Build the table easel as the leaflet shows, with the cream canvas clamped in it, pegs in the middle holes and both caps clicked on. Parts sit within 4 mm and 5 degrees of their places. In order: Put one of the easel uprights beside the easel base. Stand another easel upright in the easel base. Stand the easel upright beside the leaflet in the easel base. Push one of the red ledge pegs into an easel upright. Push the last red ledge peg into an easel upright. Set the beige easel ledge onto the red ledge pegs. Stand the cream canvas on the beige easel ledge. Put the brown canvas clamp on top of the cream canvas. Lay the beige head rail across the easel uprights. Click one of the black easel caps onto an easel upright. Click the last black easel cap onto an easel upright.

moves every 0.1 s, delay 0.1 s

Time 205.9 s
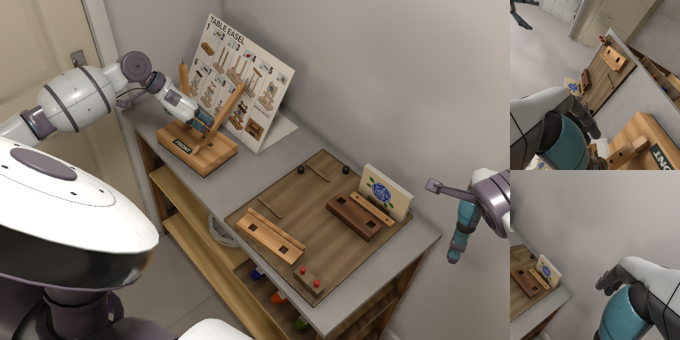C549 R596677370501600500552500586119t521486652i530630654m506630655e591608233 L459744506529588537421500562030t522467653i530416655m506416655e342700427

L516510518494498506500
L507504508
hold
hold
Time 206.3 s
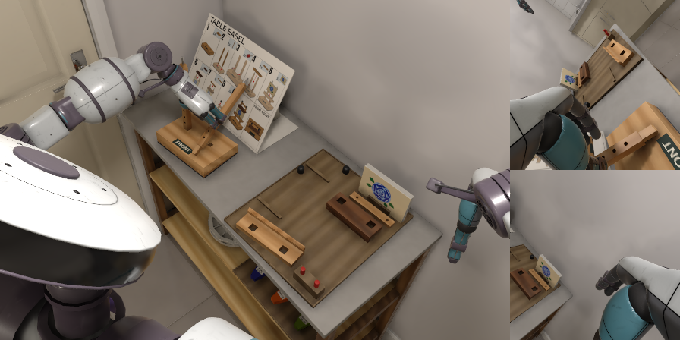C549 R596677370501600500552500586119t521486652i530630654m506630655e591608232 L465748513522593531420499560030t522467653i530416655m506416655e358700435

hold
L500500501
L500504501
L500509501
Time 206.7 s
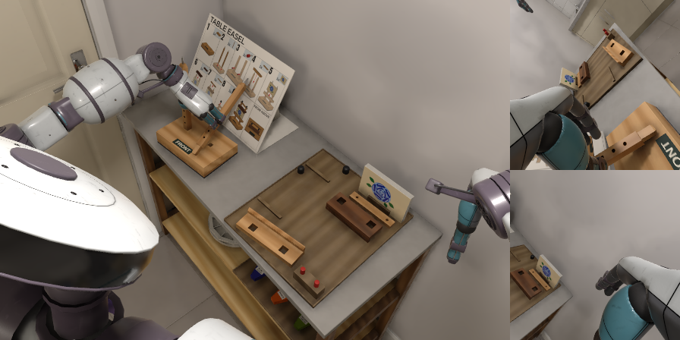C549 R596677370501600500552499586119t521486652i530630654m506630655e591608232 L465748513522592531420499560030t522467653i530416655m506416655e358700435

L500516500
L500521501
L500523501
L500520500
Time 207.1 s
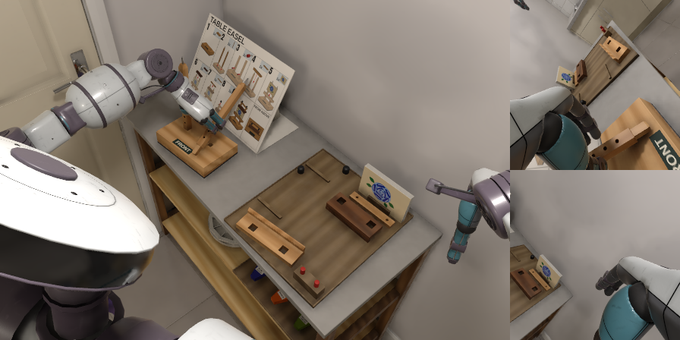C549 R596677370501600500552499586119t521486652i530630654m506630655e591608232 L464755513522592531420499560030t522467653i530416655m506416655e359702434

L501513500
L500508500
L500505500
hold
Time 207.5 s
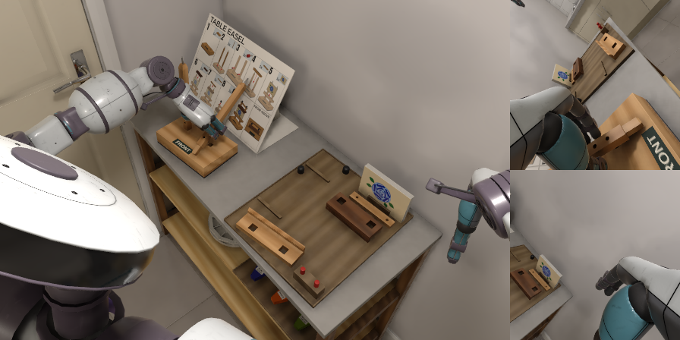C549 R596677370501600500552499586119t521486652i530630654m506630655e591608232 L465760513522592531420499560030t522467653i530416655m506416655e360705433

hold
Lt499498500i500502500m500502500
Lt499495500i500505500m500506500
Lt500495500
Lt500495500i500505500m500506500
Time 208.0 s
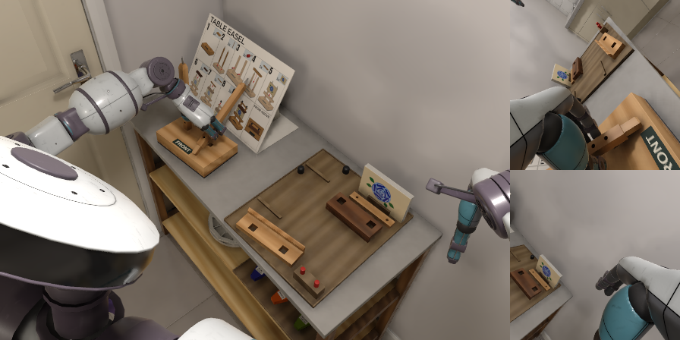C549 R596677370501600500552499586119t521486652i530630654m506630655e591608232 L465760513522592531420499560024t521465653i530419655m506420655e360705433

Lt500495500i500505500m500506500
Lt500495500i500505500m500506500
Lt500500499i500506500m500501500
Lt501492497i500504498m500503498
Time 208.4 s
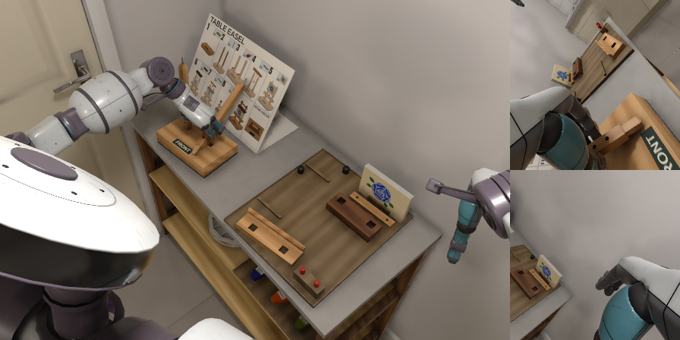C549 R596677370501600500552499586119t521486652i530630654m506630655e591608232 L465760513522592531420499560017t521462654i530424655m506425656e360705433

Lt501483495i500508497m500505497
Lt502476492i500512495m500507496
Lt502478493
hold
hold
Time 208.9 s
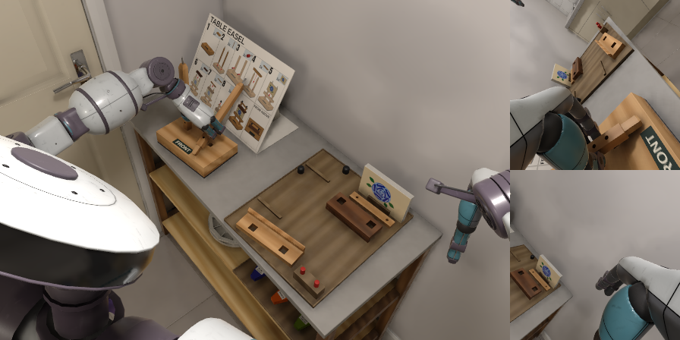C549 R596677370501600500552499586119t521486652i530630654m506630655e591608232 L465760513522592531420499560014t522460653i530425654m505425654e360705433

L500497499
L500492499
L500483500
L500475500
L500471499502500498500
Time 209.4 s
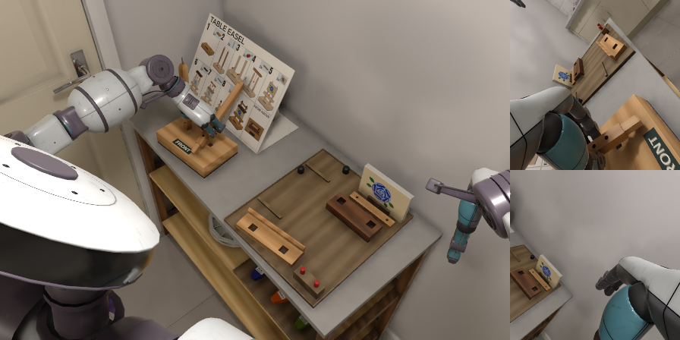C549 R596677370501600500552499586119t521486652i530630654m506630655e591608232 L465757513522592531420499560014t522460653i530425654m505425654e359704433

L500472498504501496500e487491499
L498481498508501493500
L498488498511502491500
L498498496513502489500
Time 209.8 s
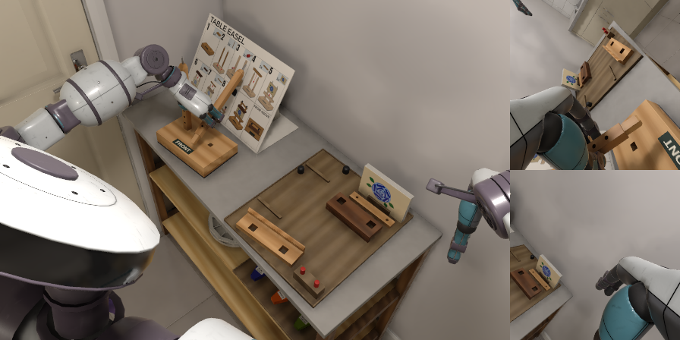C549 R596677370501600500552499586119t521486652i530630654m506630655e591608232 L465746513527589536420499560014t522460653i530425654m505425654e354701433

L498500496514502487500
L498502496515502487500
L498502496515502487500
L499502496515502487500
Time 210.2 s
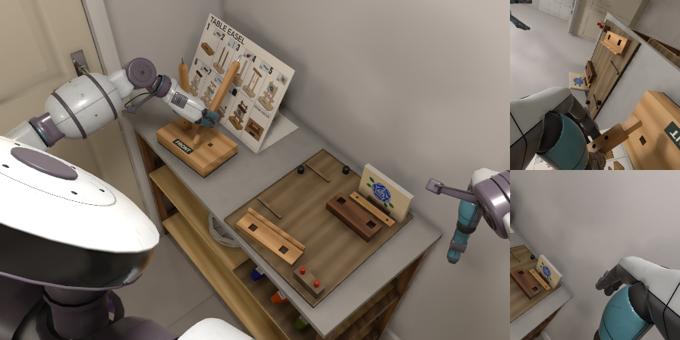C549 R596677370501600500552499586119t521486652i530630654m506630655e591608232 L465745512541575551422500563014t522460653i530425654m505425654e344705425

L498504497515502487500e484517478
L498503497515502487500
L499503498515502487500
L500503498515502487500
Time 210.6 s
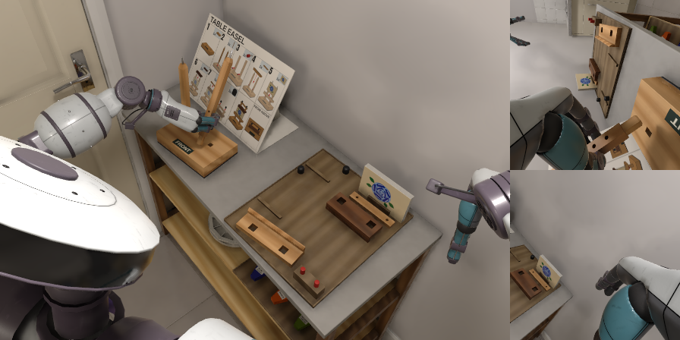C549 R596677370501600500552499586119t521486652i530630654m506630655e591608232 L464745511555555563424501565014t522460653i530425654m505425654e338712417

L500504498515502487500
L499503498516502487500
L500503499516501487500e514536473
L500504499514501489500
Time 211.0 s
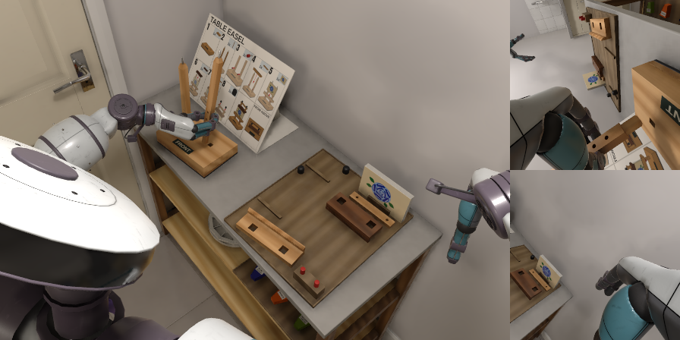C549 R596677370501600500552499586119t521486652i530630654m506630655e591608232 L465746510565530570427501568014t522460653i530425654m505425654e340726406

L501505499511501491500
L501508498508501494500
L501509498505500496500
L500509499
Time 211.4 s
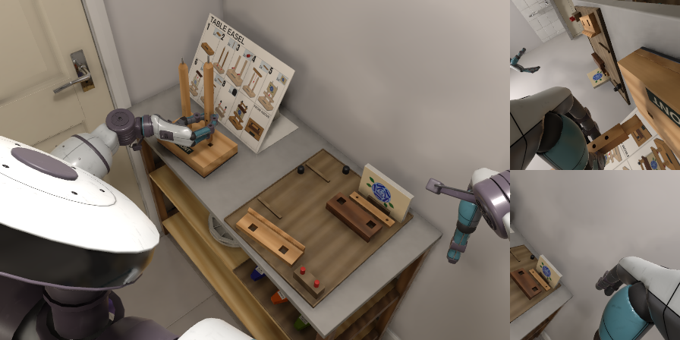C549 R596677370501600500552499586119t521486652i530630654m506630655e591608232 L465747510569509572428499569014t522460653i530425654m505425654e347738397

L500507500e508508494
Le507506496
hold
Lt501480493i499513495
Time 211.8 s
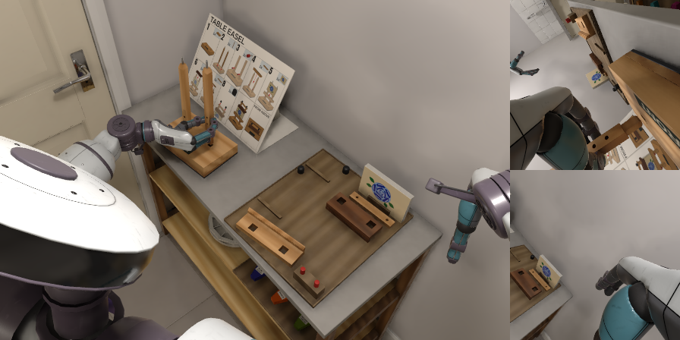C549 R596677370501600500552499586119t521486652i530630654m506630655e591608232 L465750509569508572428499569014t522460653i530425654m505425654e349740395

L500500499
hold
hold
L500500500
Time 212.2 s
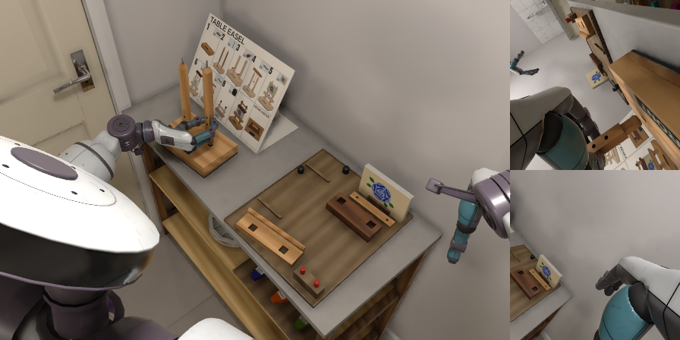C549 R596677370501600500552499586119t521486652i530630654m506630655e591608232 L465750509569508572428499569014t522460653i529425654m505425654e349740395

L500501500501501500500
L500502500502502500500
L501503500502502501500
L501504500502502501500
L500505499
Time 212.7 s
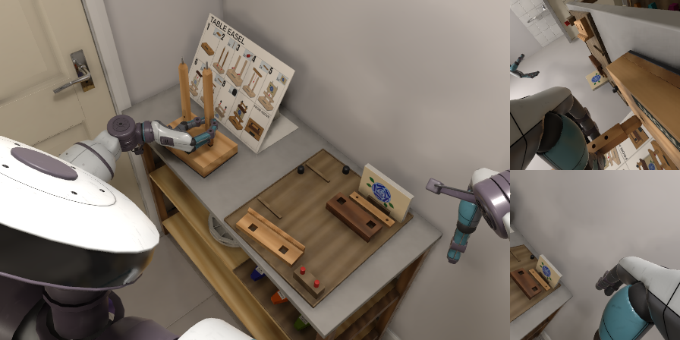C549 R596677370501600500552499586119t521486652i530630654m506630655e591608232 L465750509570507571429498570014t522460653i529425654m505425654e350741395

L500506499501501500500e508506497
L500505499e510509495
L500506500e511509495
L499506500e506506497
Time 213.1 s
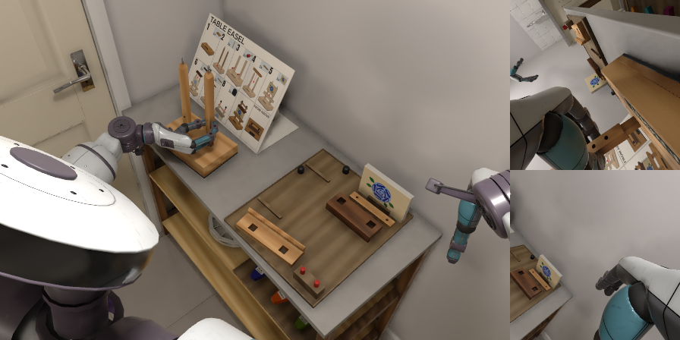C549 R596677370501600500552499586119t521486652i530630654m506630655e591608232 L466753509571506570430496572014t521460653i529425654m505425654e353743394

L500506500
L500506500
L500506500
L500505500
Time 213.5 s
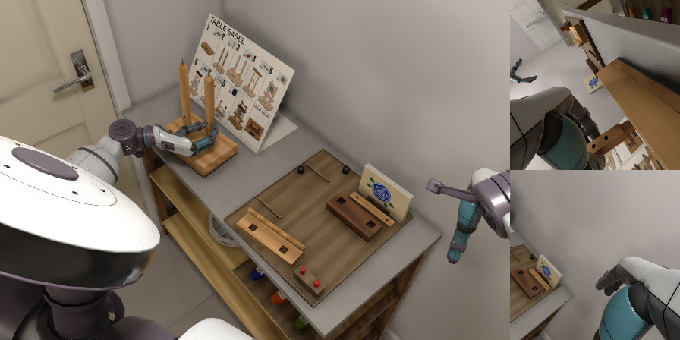C549 R596677370501600500552499586119t521486652i530630654m506630655e591608232 L466755509571506570430496572014t521460653i529425654m505425654e355745393

L499506499e506504496
L499506499e509507495
L500506499e510508495
L500507500e509507496
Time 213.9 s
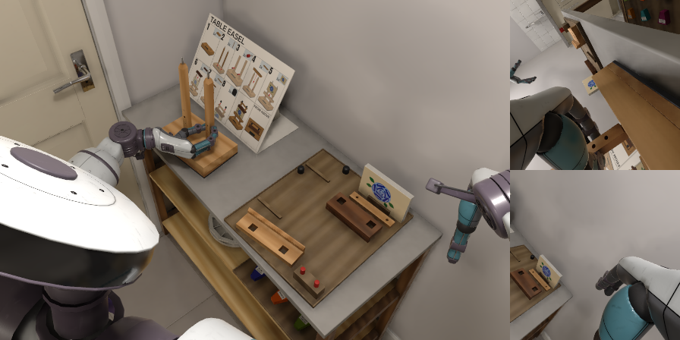C549 R596677370501600500552499586119t521486652i530630654m506630655e591608232 L465757509571506570430496572014t521460653i529425654m505425654e357746392

L500504500e509506496
L500504500t500480494m501507498e508504497
Le505503498
L500500500
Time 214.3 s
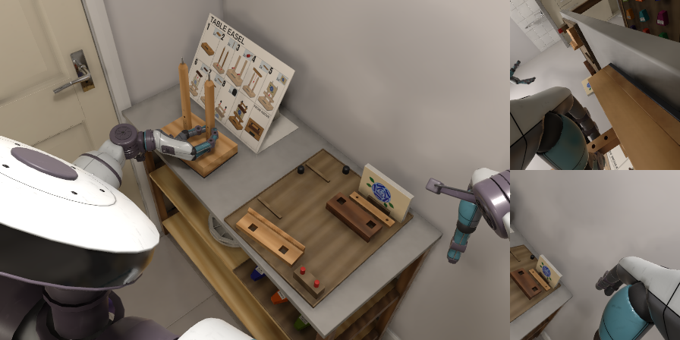C549 R596677370501600500552499586119t521486652i530630654m506630655e591608232 L465759509571506570430496572014t521460653i529425654m505425654e360749390

hold
hold
hold
hold
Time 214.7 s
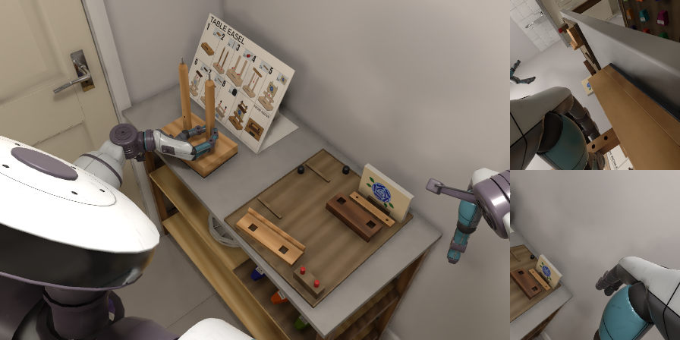C549 R596677370501600500552499586119t521486652i530630654m506630655e591608232 L465759509571506570430496572014t521460653i529425654m506425655e361749390

hold
Lt501485496i500510497m500506498
Lt500495499i500503499m500502499
Lt500501500i500499500m500499500
hold
Li500499500m500499500
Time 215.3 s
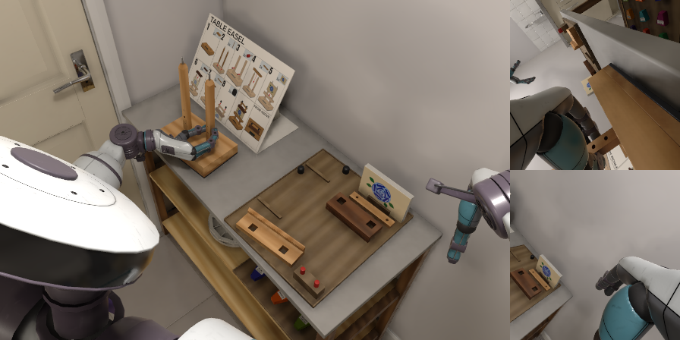C549 R596677370501600500552499586119t521486652i530630654m506630655e591608232 L465759509571506570430496572017t521461653i529423654m506424655e361749390

Lt500500499m500499500
Lt500502500i500497500m500497500
Lt500507500i500493500m500492500
Lm500493500
Lt501504500i501496500
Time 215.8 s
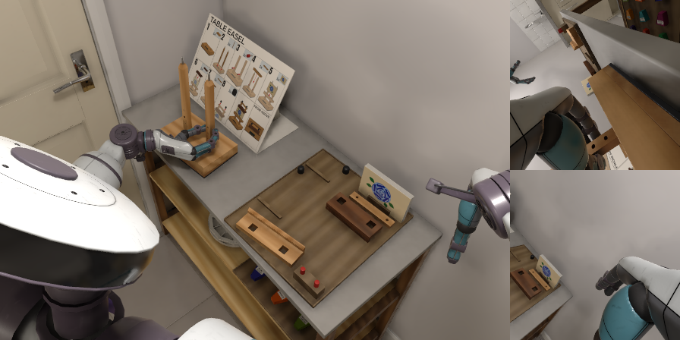C549 R596677370501600500552499586119t521486652i530630654m506630655e591608232 L465759509571506570430496572023t520464653i529420654m506420655e361749390

hold
Lm500500499
hold
L497500498
L494499494
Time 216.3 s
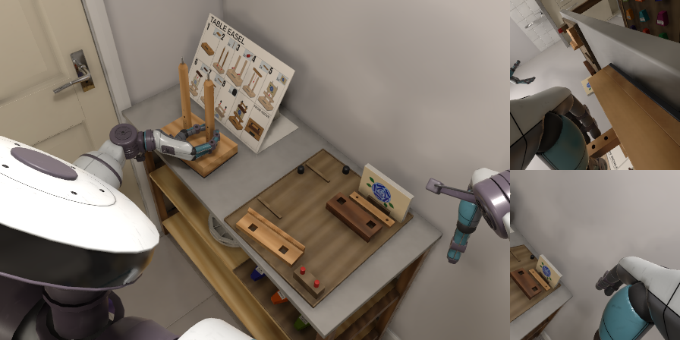C549 R596677370501600500552499586119t521486652i530630654m506630655e591608232 L465759509571506570430496572031t521468653i530416654m506416654e361749390

L490499490e486499492
L487499487
L485498485
L485499485
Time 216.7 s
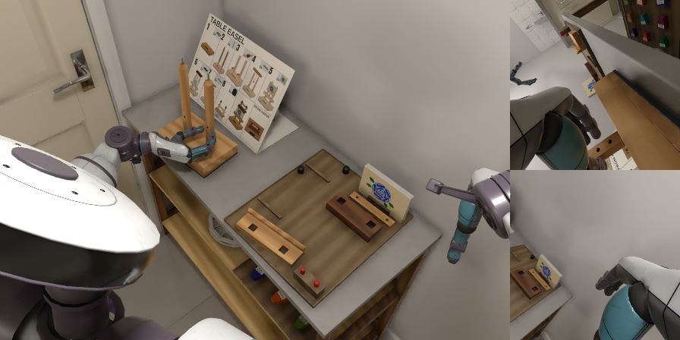C549 R596677370501600500552499586119t521486652i530630654m506630655e591608232 L462759505571506570430496571031t521468653i530416654m506416654e356749387

L488498488
L492499492
hold
hold
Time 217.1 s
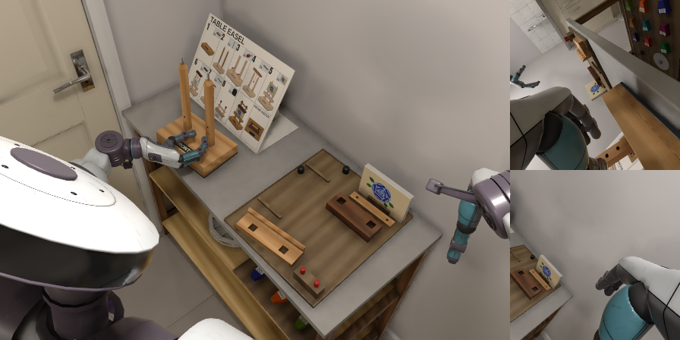C549 R596677370501600500552499586119t521486652i530630654m506630655e591608232 L457758500571506570430496571031t521468653i530416654m506416654e351749382

L500500500
hold
hold
Lt500501501i500498501m500501500
Lt500511502i499487503m500510495
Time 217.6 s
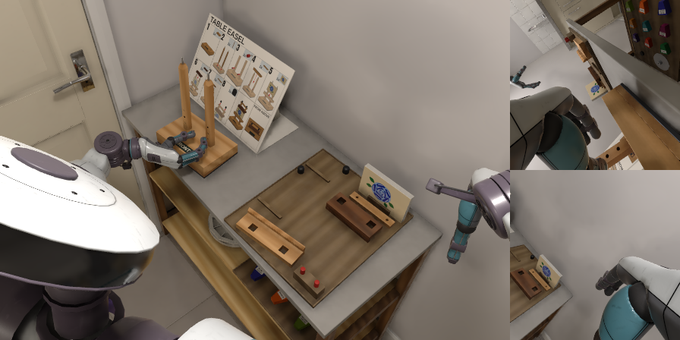C549 R596677370501600500552499586119t521486652i530630654m506630655e591608232 L456758500571506570430496572031t521468653i530416654m506416654e351749381

Lt500525503i496475503m501526473
Lt500538499i494463498m502527454
Lt501531497i493468495m501516450
Lt500522496i497479496m501503471
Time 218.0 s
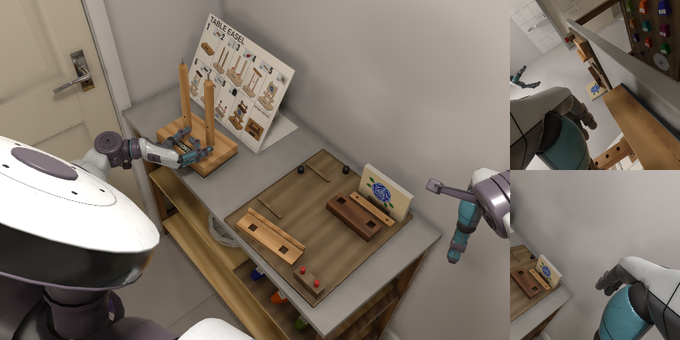C549 R596677370501600500552499586119t521486652i530630654m506630655e591608232 L456758500571506570430496572063t521498655i526385656m507444617e351749381

Li497491498m501502488
Lm500501494
hold
L502498498500502501500t500492501i499503501
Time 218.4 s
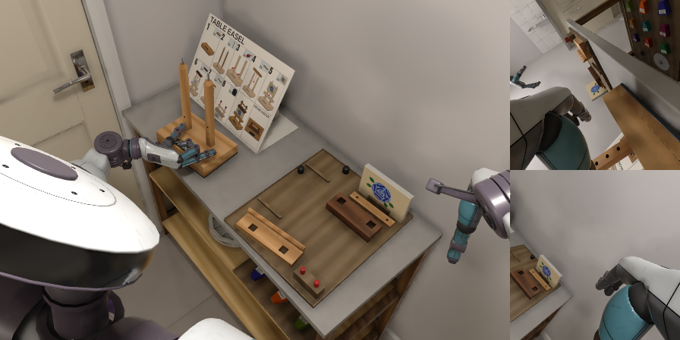C549 R596677370501600500552499586119t521486652i530630654m506630655e591608232 L456758500571506570430496572084t521513652i522371653m508446595e351749381

L506496493500504503500t500488501i499505501
L511491485500506505500t501487501i500508501
L517487477501509508500t500489500i500510501
L522483472501512509500t500489500i500510500e484482518
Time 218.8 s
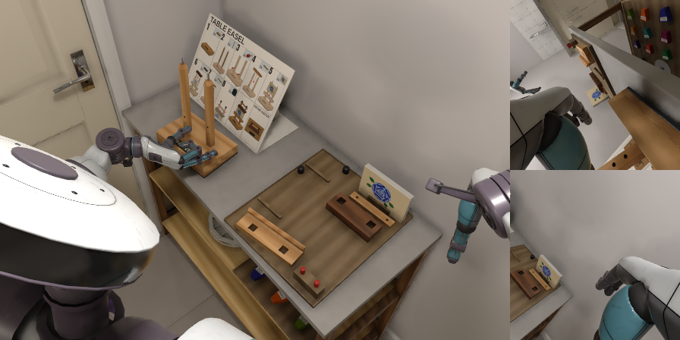C549 R596677370501600500552500586119t521486652i530630654m506630655e591608232 L459756496575510565435493576067t522501653i521379655m508446593e349748383

L524481469501514511500t500489500i500510500
L525482467500515511500t500489500i500510500
L526485467500515511500t500489500i500510500
L526488467500515511500t500490500i500511500
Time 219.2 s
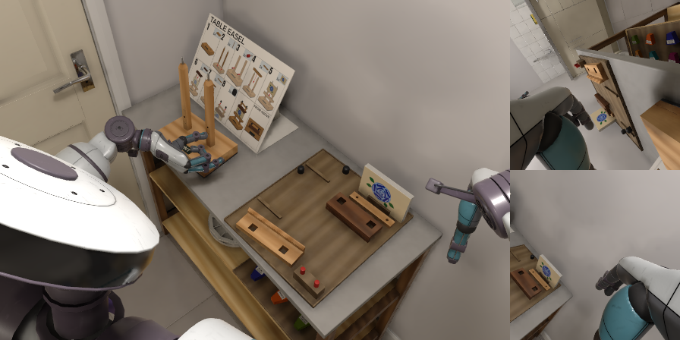C549 R596677370501600500552500586119t521486652i530630654m506630655e591608232 L470749482584520551452483586048t521487653i521392655m508446593e343740390

L525492467501515512500t500491500i500511500
L526496466501516512500t500491500i500511500
L526498467501516512500t500492500i501511500
L526499467500515511500t500491500i501511500
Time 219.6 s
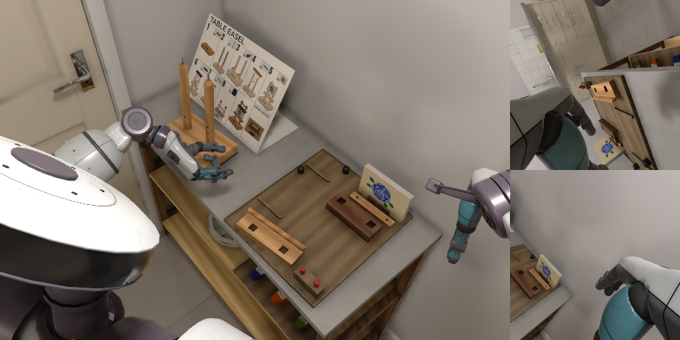C549 R596677370501600500552500586119t521486652i530630654m506630655e591608232 L480747468588533534473476593030t521476653i521406655m508446593e345734400

L526499467500515511500t500491500i501511500
L527499466500515511500t500491500i500505500e524491525
L527498467501515512500t500497500i500506500
L527499467501514512500t500497500
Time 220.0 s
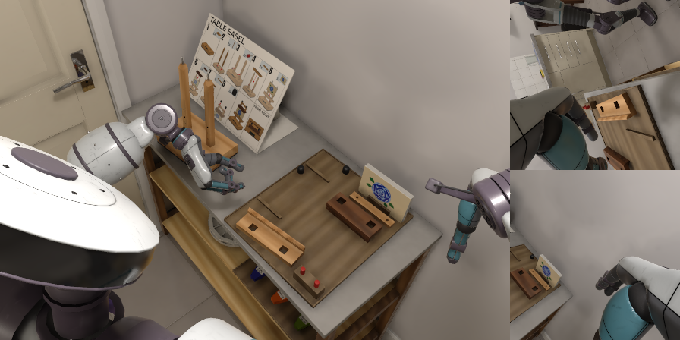C549 R596677370501600500552500586119t521486652i530630654m506630655e591608233 L491747453587546516497473596014t521466653i523416655m508446593e353731409

L527499467500514512500t500497499i501506499m500500499
L528499467500515511500t500499500i500502500m501500500
L528498467501515511500t500498500i500503500
L528499466501515512500t500494498i501507498m500500498
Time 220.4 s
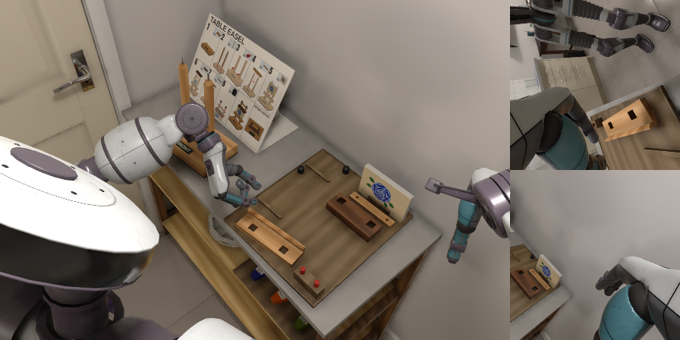C549 R596677370501600500552500586119t521486652i530630654m506630655e591608233 L501747439580560500520473594010t522464653i523421655m509446593e366729418

L528499466501514512500t500499500i500501500m499500500
L528499467501514512500t500501500i500497500
L528499467500514511500i499495501
L528499466500515511500m500500501
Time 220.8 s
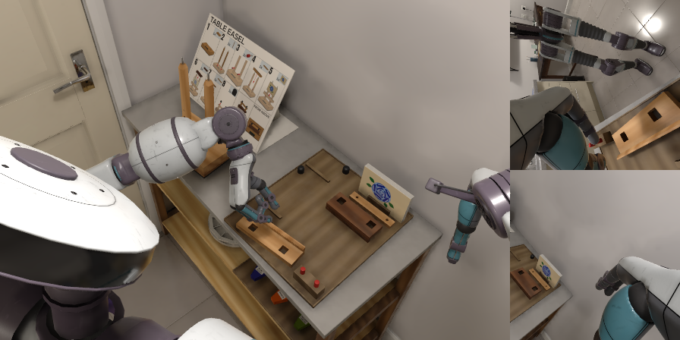C549 R596677370501600500552500586119t521486652i530630654m506630655e591607233 L512747425568572486543476587008t521462653i524422654m508446592e385727424

L529501465501515511500e551484515
L530503465501514512500e549473520
L529505466501514512500e549466521
L528509466500514511500e551467516
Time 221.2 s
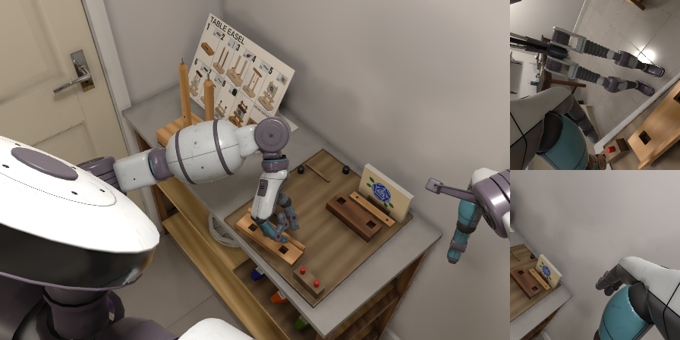C549 R596677370501600500552500586119t521486652i530630654m506630655e591608233 L523748410552582475563484576009t521463653i523421655m508446593e405721430

L528511466501514511500e554468511
L528512467501514511500e557472504
L527511467501513510500e557473499
L523510472500511508500e549473498
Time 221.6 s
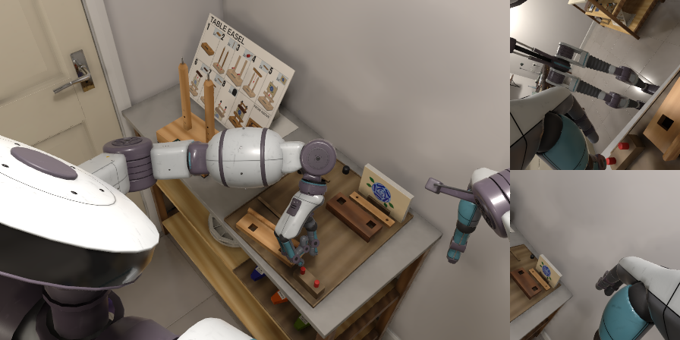C549 R596677370501600500552500586119t521486652i530630654m506630655e591607233 L533753396533589467578494562009t521463653i523421655m508446593e427709434

L517507479500508506500e538474499
L509505489500505504500e524482500
L503502495e510491500
Le502498501
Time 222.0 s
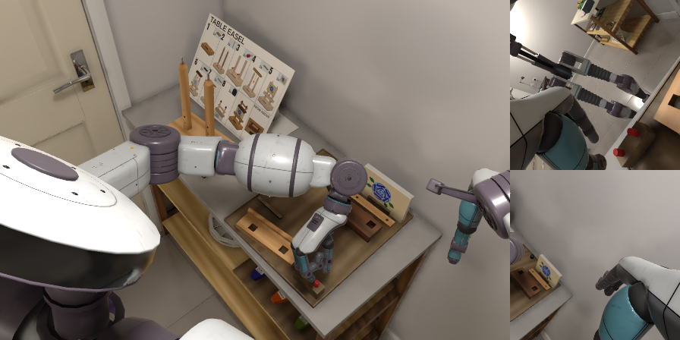C549 R596677370501600500552500586119t521486652i530630654m506630655e591607232 L539756388522591465585500553009t521463653i523421655m508446593e443699433

hold
hold
L501506500
L501512500
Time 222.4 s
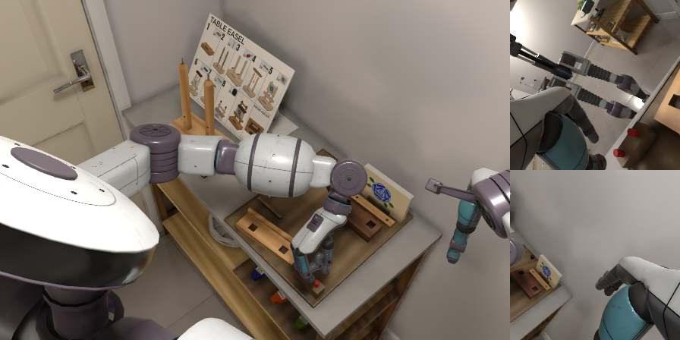C549 R596677370501600500552499586119t521486652i530630654m506630655e591608232 L539756388522591465585500553009t521463653i523421655m508446593e444698434

L500521500
L500523501
L500522500
L500517500
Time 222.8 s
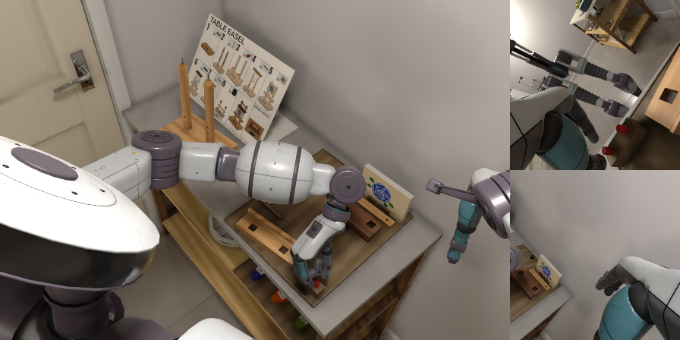C549 R596677370501600500552499586119t521486652i530630654m506630655e591608232 L539764388522591464585500553009t521463653i523421655m508446593e444702432

L500511500
L500508500501500500500
hold
hold
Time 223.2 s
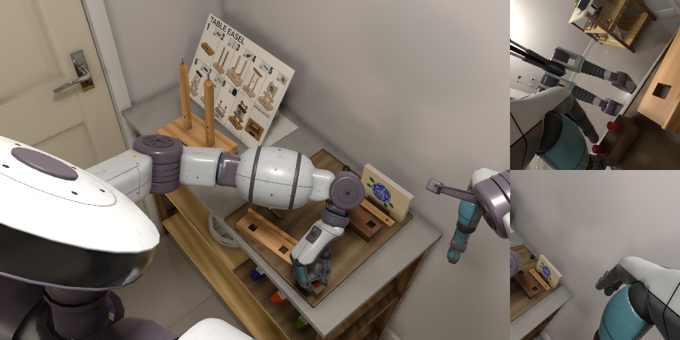C549 R596677370501600500552499586119t521486652i530630654m506630655e591608232 L539769388522591465585500553009t521463653i523421655m508446593e444704431

hold
Lt500497500i500502500
Lt500496500i501504500
hold
Lt500496500i501504500
Li500504500
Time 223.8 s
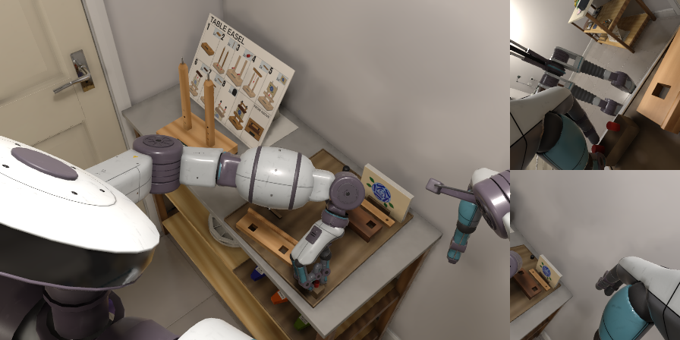C549 R596677370501600500552499586119t521486652i530630654m506630655e591608232 L539769388522591465585500553004t522460653i524424655m508446593e444704431

Lt500497500i500504500
Lt500497500i500504500
Lt500497499i500503499m500500499
Lt501492497i501507497m500500496
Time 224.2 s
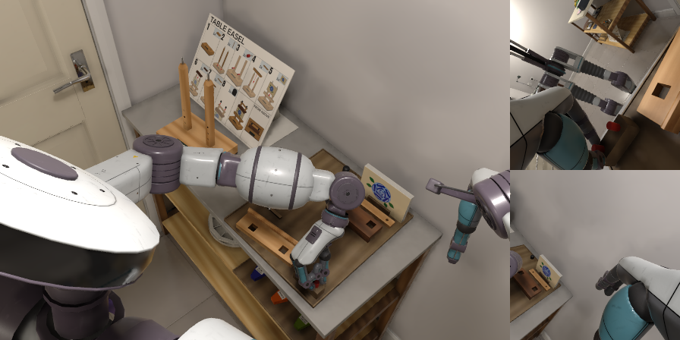C549 R596677370501600500552499586119t521486652i530630654m506630655e591608232 L539769388522591465585500553001t521458653i524427655m508446593e444704431

Lt501488496i502511496
Lm500500496
Lm500500496
Lm500500496
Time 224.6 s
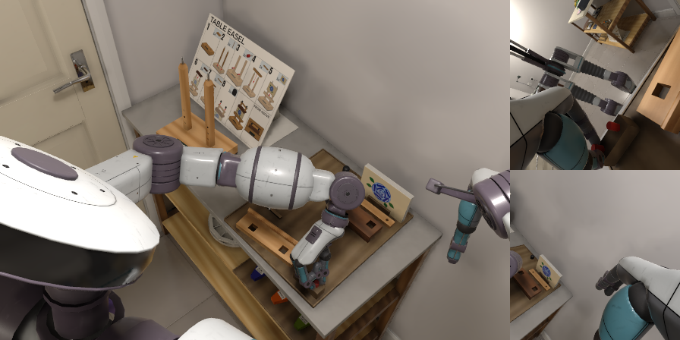C549 R596677370501600500552499586119t521486652i530630654m506630655e591608232 L539769388522591465585500553000t521456652i524428654m508445589e444704431

Lm500500496
Lm500500496
hold
L500497500m501500496
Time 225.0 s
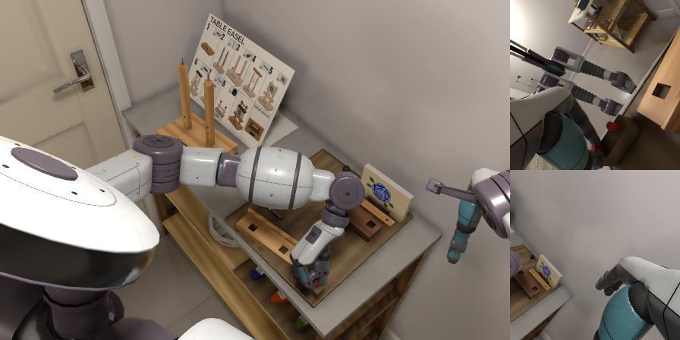C549 R596677370501600500552499586119t521486652i530630654m506630655e591608232 L539769388522591465585500553000t521456652i524428654m508445584e444704431

L500492500
L499483501m500499497e498490506
L497476502501500500500e497486508
L492469509504502499500e493481512
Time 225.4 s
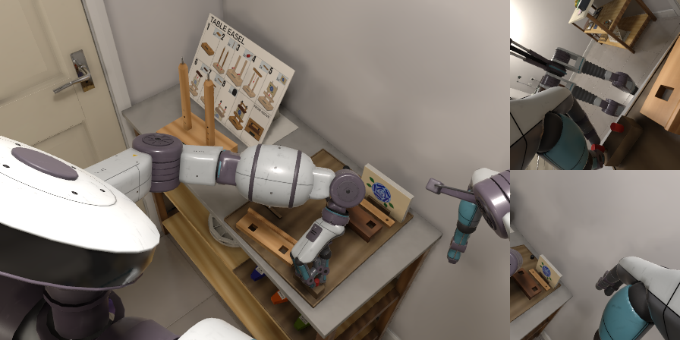C549 R596677370501600500552499586119t521486652i530630654m506630655e591608232 L539765388522591465585500553000t521456652i524428654m509445580e444703432

L486467515506504498500e487478515
L478469524510506497500e480475520
L471472531513508497500e475463525
L466476535515509496500e471454526
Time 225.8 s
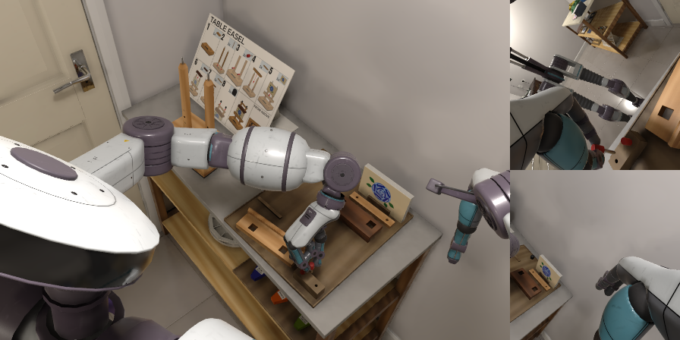C549 R596677370501600500552499586119t521486652i530630654m506630655e591608232 L534753394523593472587493549000t521456652i524428654m509444579e439694438

L466478537516509496500e467456523
L465485538516509496500e465468517
L465492539516509496500e464478514
L465496541517509496500e462480512
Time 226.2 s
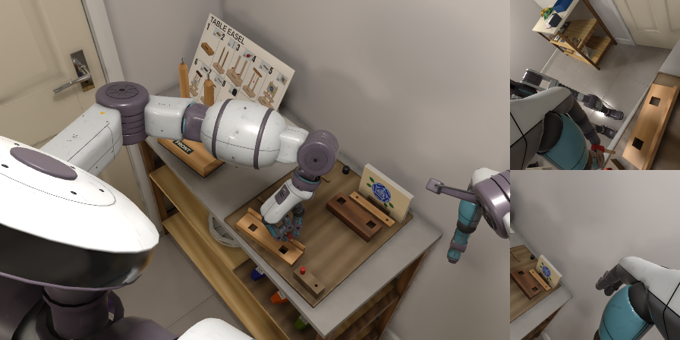C549 R596677370501600500552500586119t521486652i530630654m506630655e591608232 L520745410527596490591477534000t521456652i524428654m509444579e425678447

L465500540517509496500e461482509
L464501540517508496500
L465500541518508496500
L464503540518508496500
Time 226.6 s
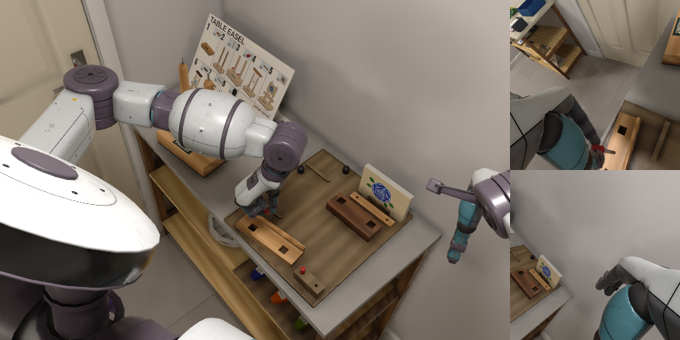C549 R596677370501600500552499586119t521486652i530630654m506630655e591608232 L506743428534594509592465516000t521456652i524428654m509444579e409670451

L464503540518509496500
L464502541517509496500t503490497m500500499
L465502541517508495500e452488497
L464502542518508495500
